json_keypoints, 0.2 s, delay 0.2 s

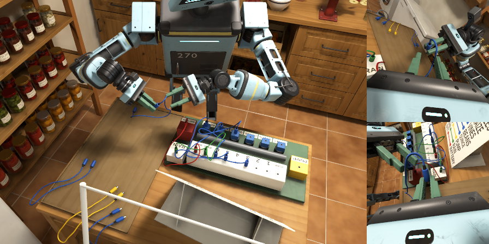R 492 -186 226, 26 75 -61, 95 -32 2, 13. L 469 -118 240, 35 -91 -23, -75 -42 51, 34. Base. Camera 1311 -75 1023, -68 0 -73, 0 100 1
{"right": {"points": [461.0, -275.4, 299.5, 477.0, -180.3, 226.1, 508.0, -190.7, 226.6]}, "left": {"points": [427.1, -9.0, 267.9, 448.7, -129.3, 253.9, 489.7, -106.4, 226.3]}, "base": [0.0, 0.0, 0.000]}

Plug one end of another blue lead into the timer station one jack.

{"right": {"points": [461.1, -275.4, 299.3, 483.0, -182.4, 226.1, 502.0, -188.8, 226.4]}, "left": {"points": [427.0, -9.0, 266.7, 448.6, -129.3, 252.7, 489.5, -106.5, 225.2]}}
